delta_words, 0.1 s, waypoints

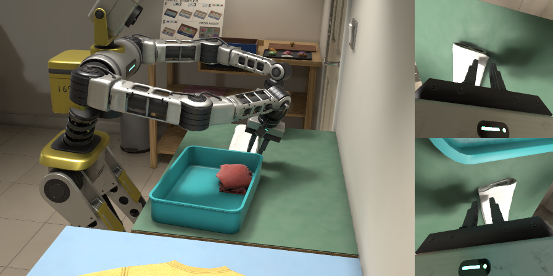R 164 631 1475, -24 92 30, -96 -28 9, 25. L 203 630 1708, -27 96 5, 95 28 -13, 26. Base. Camera 1473, 1 37 93, 100 -2 0

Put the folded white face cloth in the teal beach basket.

R right 5 up 28 near 1 tipnear 2 cw 3 tipright 7 open 3 L right 6 up 28 tipnear 1 ccw 3 tipright 8 open 3 B500500500
